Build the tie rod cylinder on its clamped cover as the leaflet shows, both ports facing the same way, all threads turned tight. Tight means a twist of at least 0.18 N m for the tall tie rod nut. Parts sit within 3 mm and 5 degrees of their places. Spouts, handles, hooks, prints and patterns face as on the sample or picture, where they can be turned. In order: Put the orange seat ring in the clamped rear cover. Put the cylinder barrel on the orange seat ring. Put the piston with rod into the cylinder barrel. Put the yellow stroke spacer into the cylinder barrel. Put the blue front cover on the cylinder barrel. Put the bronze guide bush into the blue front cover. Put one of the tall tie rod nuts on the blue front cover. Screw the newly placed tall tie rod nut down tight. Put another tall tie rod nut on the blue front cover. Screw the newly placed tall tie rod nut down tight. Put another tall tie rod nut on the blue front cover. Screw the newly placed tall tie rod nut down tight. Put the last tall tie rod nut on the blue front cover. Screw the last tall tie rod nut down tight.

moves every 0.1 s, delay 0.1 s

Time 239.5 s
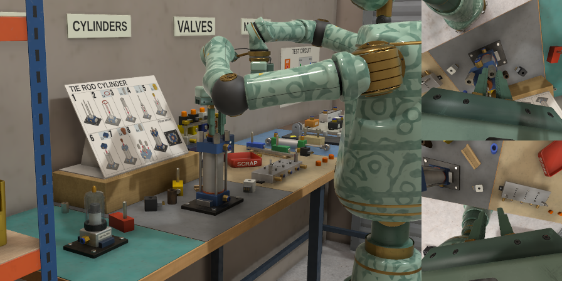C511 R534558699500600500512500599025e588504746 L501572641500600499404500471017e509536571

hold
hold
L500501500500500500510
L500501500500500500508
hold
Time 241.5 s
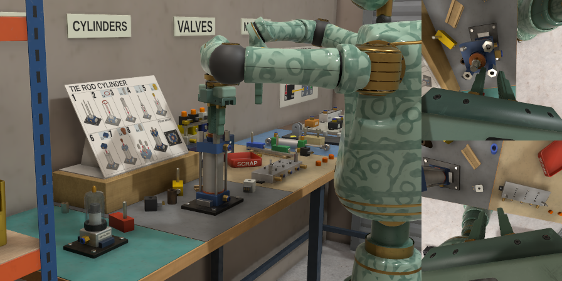C511 R533558699500600500512500599025e588504746 L501572641499600500566500425025e507519568

L501499500501448500500
L500499500501448500500
L500499500501448500500
L501500500501448500500
L501500500501447499500
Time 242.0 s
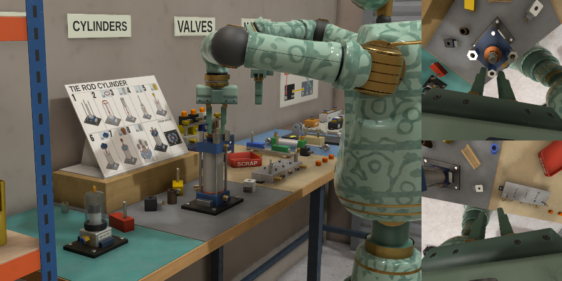C511 R533558699500600500512500599025e588504746 L501572641499600500599501510025e508510569

L501500500500447499500
L500500500500448500500
L500500500500448500500
L501500500501451500500
L501499500501469500500
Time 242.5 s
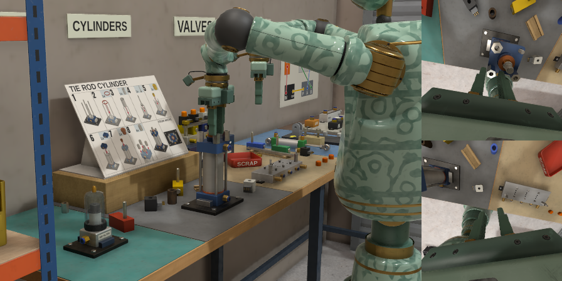C511 R534558699500600500512500599025e588504746 L501573641500600499549501587025e510501571

L501499500500489500500
hold
L500500499500500500482
hold
hold
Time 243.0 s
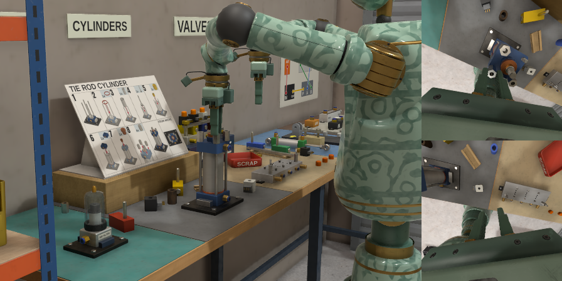C511 R533558699500600500512500599025e588504746 L501573641500600499532501595017e511498571

hold
L501500501500504500500
L501500501500522500500
L501500500500542500500
L501500500500553500500
L501500500500555500500
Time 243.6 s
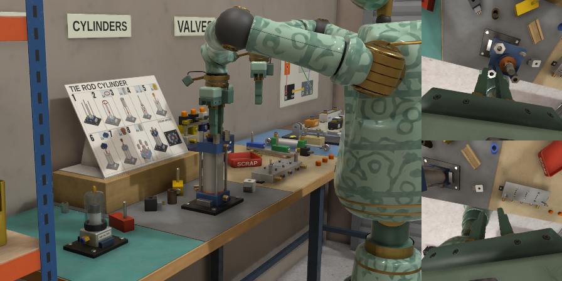C511 R533558699500600500512500599025e588504746 L501573641500600499559501581017e510501570

L501500500499555500500
L501500500499555500500
L500500500499555500500
L500500500500554500500
L500500499500554500500
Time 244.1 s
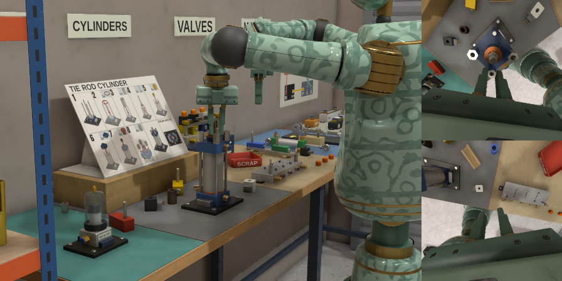C511 R534558699500600500512500599025e588504746 L501573641500600499600500495017e508511569

L500500499500555500500
L500500499500555500500
L500500499499554500500
L500500500499554500500
L500500500500554500500
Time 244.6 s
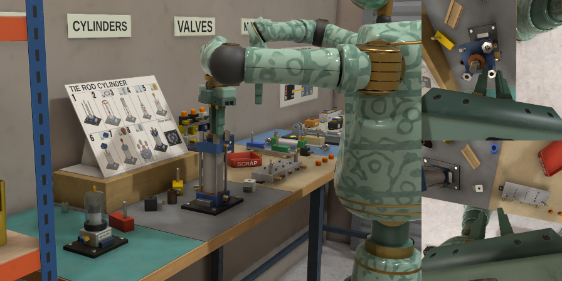C511 R534558699500600500512500599025e589504746 L501573641500600500550500414017e507520569

L499500500500554500500
L499501500500555500500
L499501500500555500500
L499501500500551500500e502519504
L500501500500533500500
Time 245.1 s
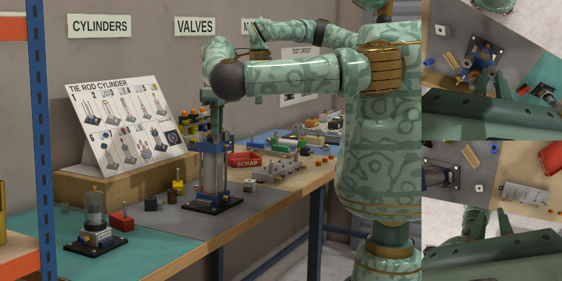C511 R534558699500600500512500599025e588504746 L501573641500600500456500410017e507529569

L500501500500514501500
L500501500500505501500
hold
hold
L500501500499502500510
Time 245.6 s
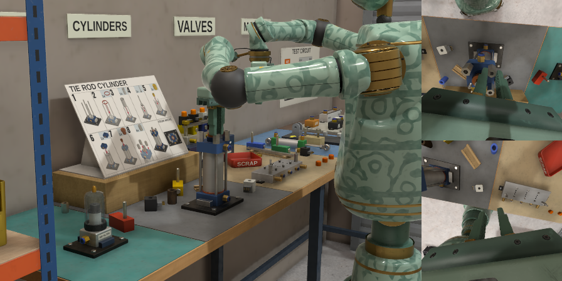C511 R534558699500600500512500599025e588504746 L501573641500600500433500426018e508532570

L500501500499502500507
hold
hold
hold
hold
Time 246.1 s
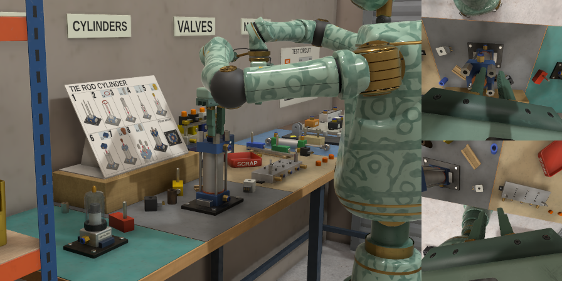C511 R533558699500600500512500599025e588504746 L501573641500600499432499427025e508532570

hold
L501492499
L501483499
L501473500
L500470499500498500500
L496478496500491499500
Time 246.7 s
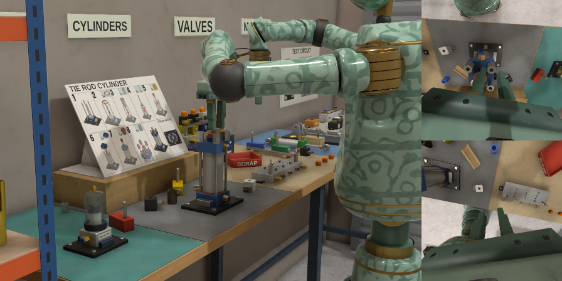C511 R534558699500600500512500599025e588504746 L501567641500600499432499427025e507527570

L492491491499482498504
L487503485498472497500
L483510482498464496503
L481513480499460495500
L480513480499458495503
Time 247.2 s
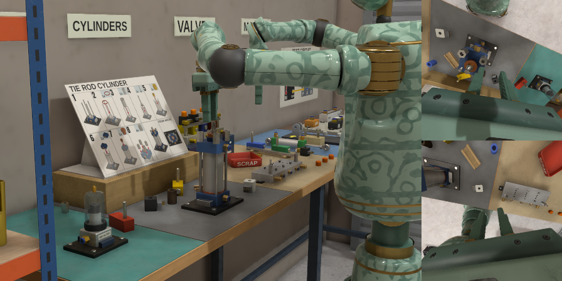C511 R534558699500600500512500599025e588504746 L496563635505600498464499407032e507520566

L481513480500457495500
L481513481501457495503
L480513481502458495500
L479513481503458495503
L479513481503458495500
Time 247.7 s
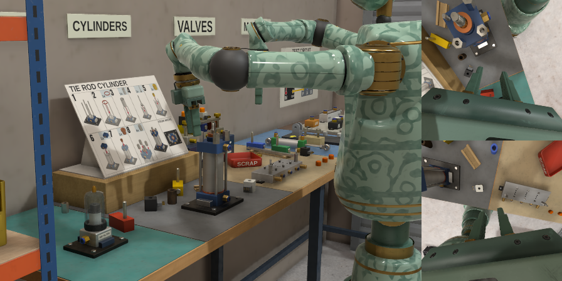C511 R534558699500600500512500599025e588504746 L485570625514599506540500408038e507521556

L479513481504458496500
L479512482504460497500
L481511484504463498503
L485508488503472499500
L491505492502482500500
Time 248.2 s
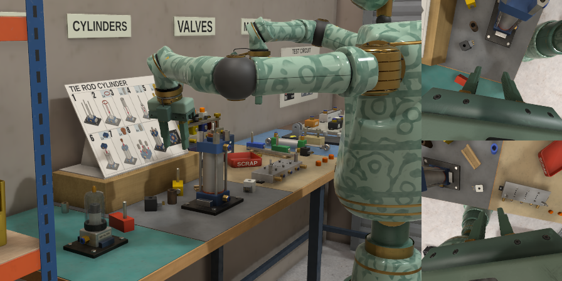C511 R533558699500600500512500599025e588504746 L474577616510597522591499460044e510525544

L496502496501492500500
hold
L500499500500500500500
hold
hold
B502504495
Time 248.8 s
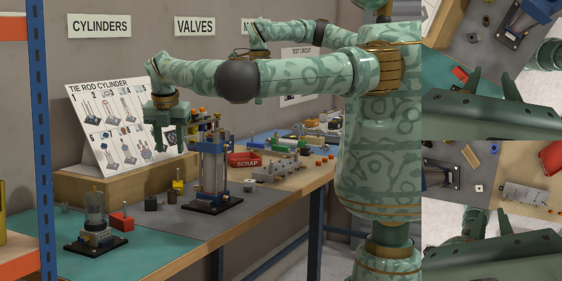C511 R533558699500600500512500599025e588504746 L472579614507597525597500476044e511525541

B507511486
L500500500 B512519475
B516527467
B520533459
L500500499 B523537453
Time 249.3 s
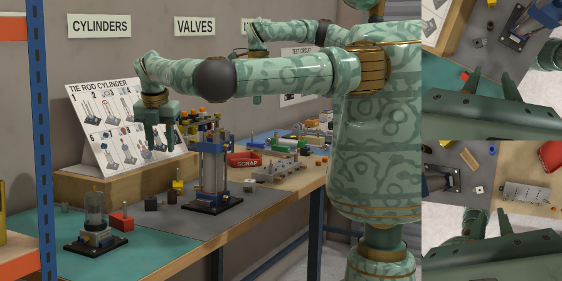C511 R532558699500600500520500598025e590504743 L464579619509597524595500468044e500525543

B526540448
B527541446
B527541446
B525539449
B523536454
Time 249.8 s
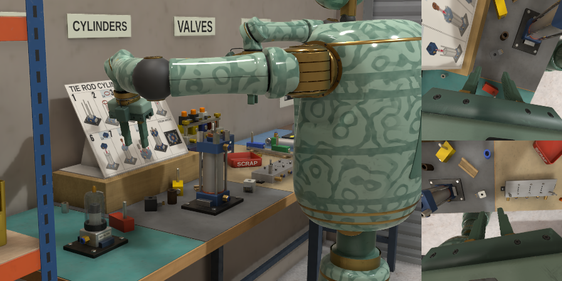C511 R528558699500600500538500592025e594504731 L446579633513597522587499450044e468525552

B520532460
B516526467
B511519476
B506510487
hold
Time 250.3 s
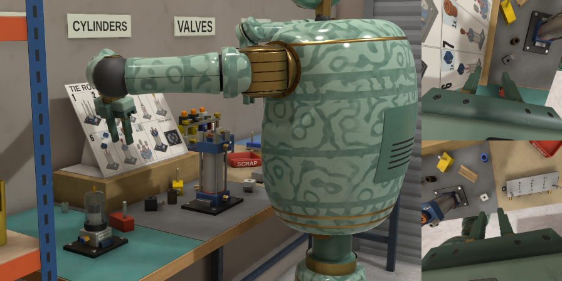C511 R526558699500600500549500587025e595504722 L436579644516597520580499440044e446525561

hold
hold
hold
hold
L498502493500498500500
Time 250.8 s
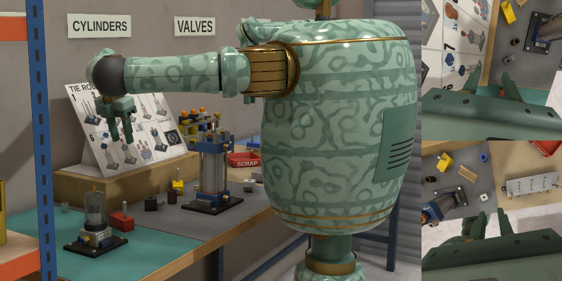C511 R526558699500600500549500587025e595504722 L437579644516597520580500440044e445525562

L495504484500494500500
L485508472500488500500
L474512465500483500500
L462513467500480500500
L453512475500479500500
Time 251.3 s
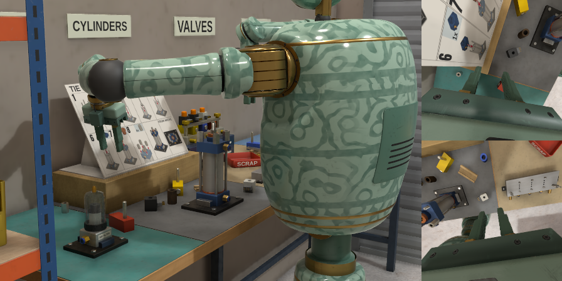C511 R526558699500600500549500587025e595504722 L429583632511597523590500457044e444527552

L448514485500479500500
L446518493500479500500
L453528501500478501500
L463540506500477501500
L475547510500478501500
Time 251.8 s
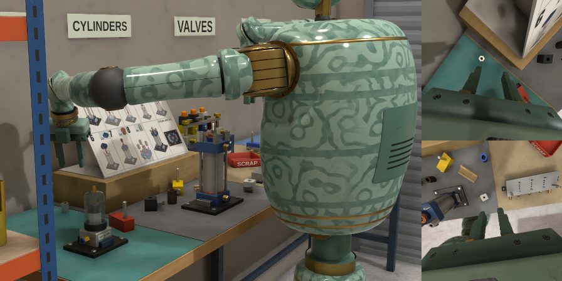C511 R526558699500600500549500587025e595504722 L403594627502597525600499494044e445531554

L485546512500481501500
L493537510500486501500
L497524507500491501500
L499511503
L501503501500499501500e499498502
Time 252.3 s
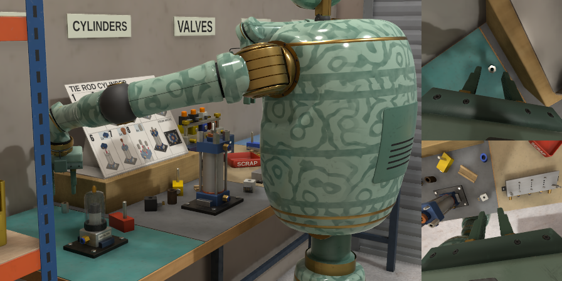C511 R526558699500600500549500587025e595504722 L397613632496597525598499521044e447541566

hold
hold
L500499500
L500500500500499500497
L500501500500496500500
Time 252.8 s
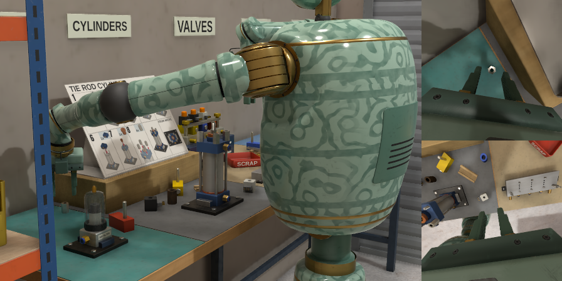C511 R526558699500600500549500587025e595504722 L397613632495597525598500521043e447540567

L500503501500491500495
L500506502500483500500
L500509502500477500497
L500510502501479500500
L500510501501484501500
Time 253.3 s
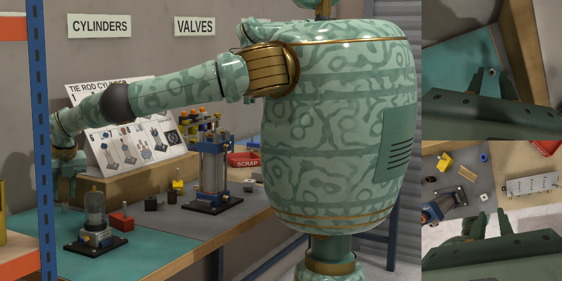C511 R526558699500600500549500587025e595504722 L397617633489597522589500546033e447541567

L500510500500490501500
L501510500
L501506500
L500501500500500500500
hold
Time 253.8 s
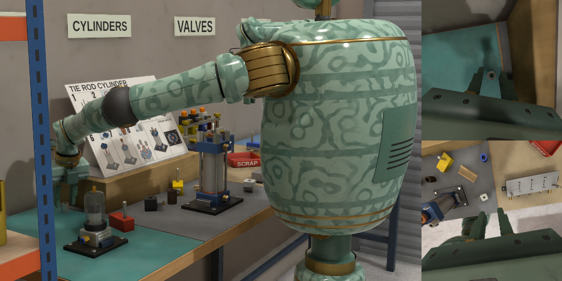C511 R526558699500600500549500587025e595504722 L397621633485597521583500556033e448543568

hold
L500499499500500500467
hold
hold
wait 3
L501493500
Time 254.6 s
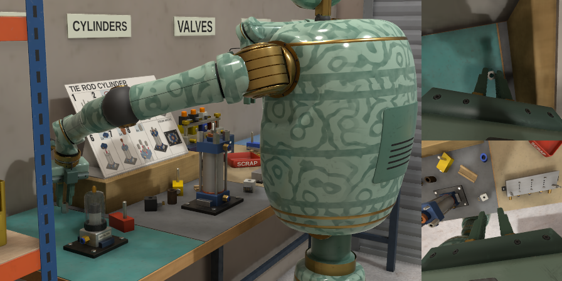C511 R526558699500600500549500587025e595504722 L397621633485597521582500557017e448543568

L501484499500502500500
L504469496500508500500
L508458493500515500500
L510450490500520499500e493474474
L513448490500523499500
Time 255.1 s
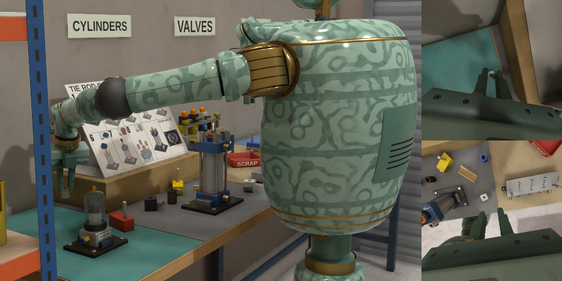C511 R526558699500600500549500587025e595504722 L399607631488597523590501544017e446537562

L521450494500525499500
L530454499500527499500
L539460505500528500500
L545466510500528500500
L549473514500526499500
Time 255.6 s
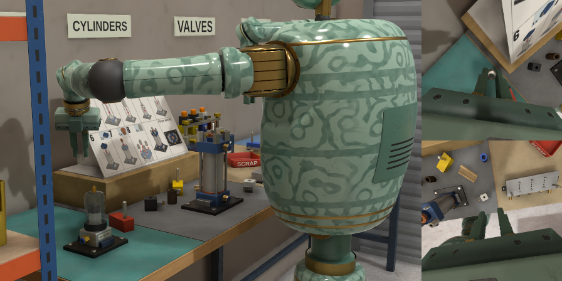C511 R526558699500600500549500587025e595504722 L413584630499597526600501499017e444527551

L551479516499525499500
L553483517499525499500
L554485518500524499500e499491514
L554486518500523499500
L554486519500523500500
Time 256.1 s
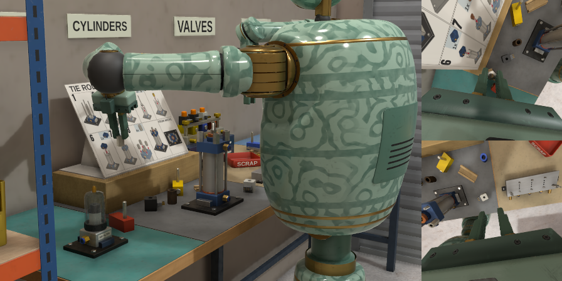C511 R526558699500600500549500587025e595504722 L439574639511597523590500457017e444523553

L553487519500523500500
L553488518500523499500
L553487518500523499500
L552487518500522500500
L552487517500522500500
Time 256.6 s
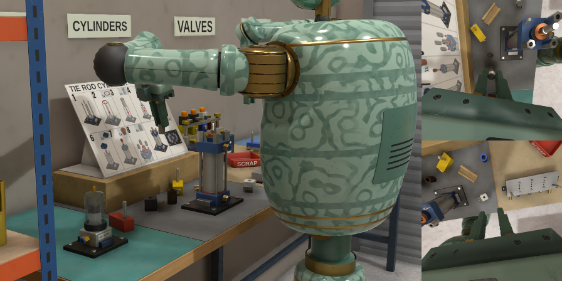C511 R526558699500600500549500587025e595504722 L466567648520597516565500424017e445519566

L552487517500522499500
L551487517500522499500
L549489516500522500500
L541495513500520500500
L531502510500517500500
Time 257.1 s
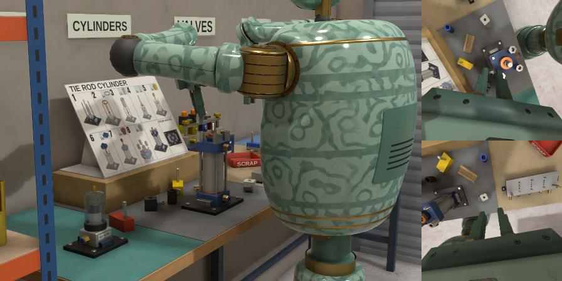C511 R526558699500600500549500587025e595504722 L493561657525597507530499404017e450516585

L517510505501513499500
L507513501501509500500
L502509499500505500500
hold
hold
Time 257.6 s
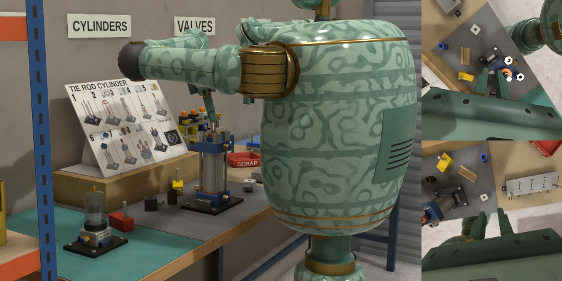C511 R526558699500600500549500587025e595504722 L499566659526597502512499401017e454519592

L500499500
hold
L498501499501499500500
L497503497502499500500
L497505497
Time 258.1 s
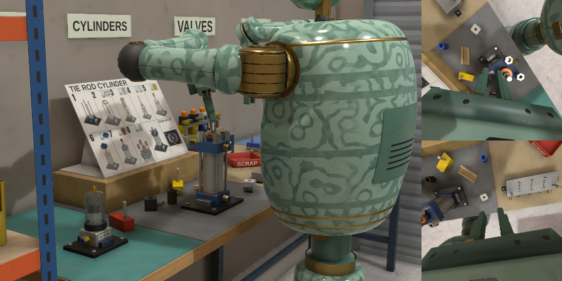C511 R526558699500600500549500587025e595504722 L499566659526597503513500401017e453519592

L498506499
L500506500
L501506500
L501507499
L500507499
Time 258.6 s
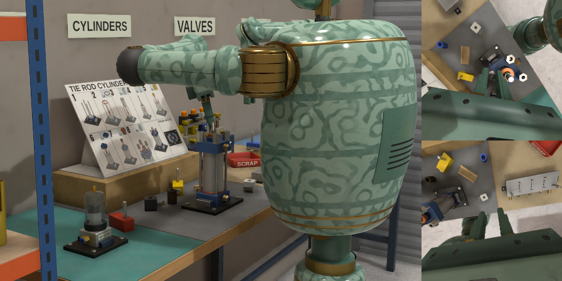C511 R526558699500600500549500587025e595504722 L498569659526597504513501401017e453522591

L500507499
L500506500
hold
hold
hold
L500501500500500500510
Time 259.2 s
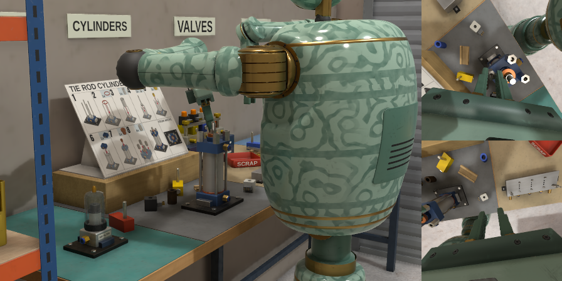C511 R526558699500600500549500587025e595504722 L498572658526596504513501401017e453524591

L500501500500500500507
hold
hold
hold
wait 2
L500500499500500502500
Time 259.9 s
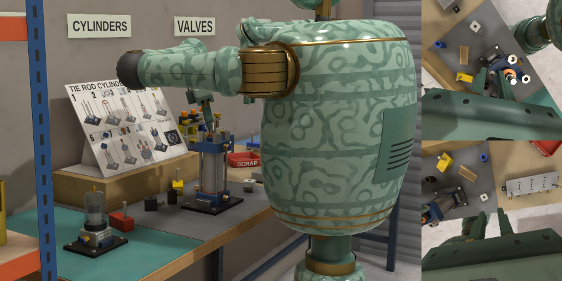C511 R526558699500600500549500587025e595504722 L498572659526596504513501401024e453524591

L500500499500500504500
L500499500499500508500
L499499500498500512500
L499499500497500513500
L499499500497500513500
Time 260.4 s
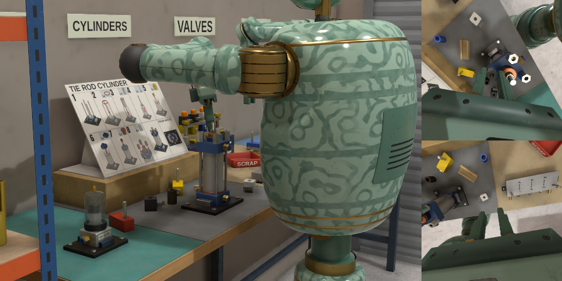C511 R526558699500600500549500587025e595504722 L498572659513599502513501401024e454520593

L500499499498500510500
L500499499499500506500
L500499499500500503500
hold
hold
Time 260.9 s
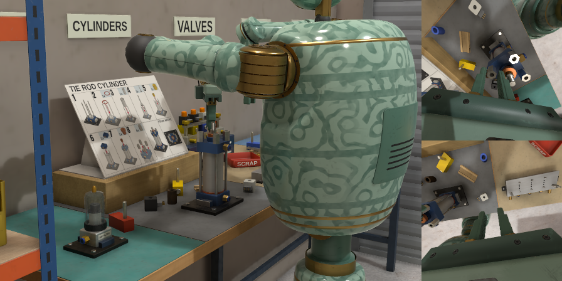C511 R526558699500600500549500587025e595504722 L497572658500600500513500401024e457515598

L500499500500500500483
hold
hold
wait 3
L500500500500520500500
L500500500500540500500
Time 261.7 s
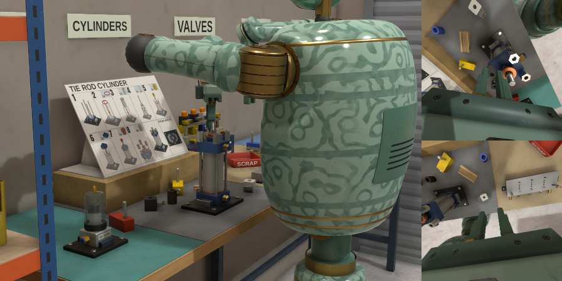C511 R526558699500600500549500587025e595504722 L497572658500600500513500401017e457515598

L500500500500549500500
L500500500500550500500
L500500500500550500500
L500500500500550500500
L501500500500550500500
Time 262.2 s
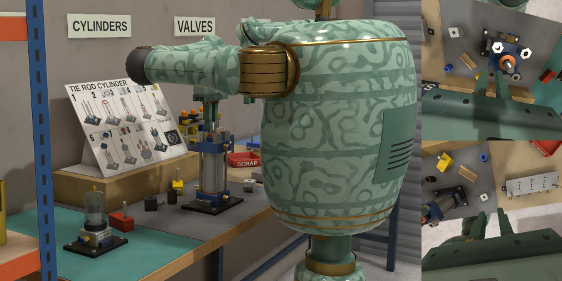C511 R526558699500600500549500587025e595504722 L497572658500600500436500423017e457523598

L501500500500550500500e504522502
L501500500500550500500
L501500500500550500500
L501500500500550499500
L501501500500550499500
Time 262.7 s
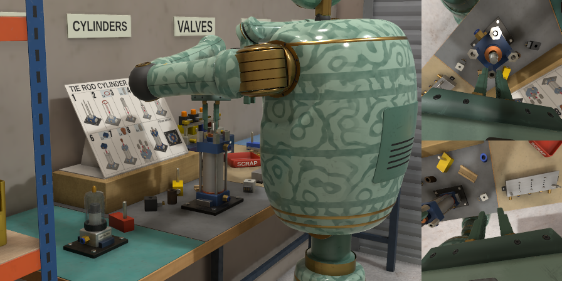C511 R526558699500600500549500587025e595504722 L497572658500600499400500503017e459533599

L501501500500549499500
L501500500500546499500e503509501
L501500500500530499500
hold
hold
